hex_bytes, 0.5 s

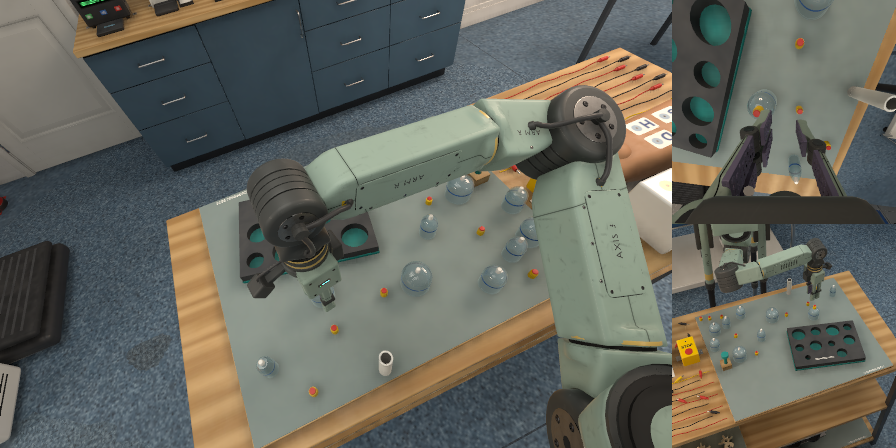R -80 499 206, 0 100 1, 54 1 -84, 31. Base. Camera 624, -9 82 57, 99 11 0

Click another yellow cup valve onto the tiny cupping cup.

7A4951AD8800800800BE9800800800
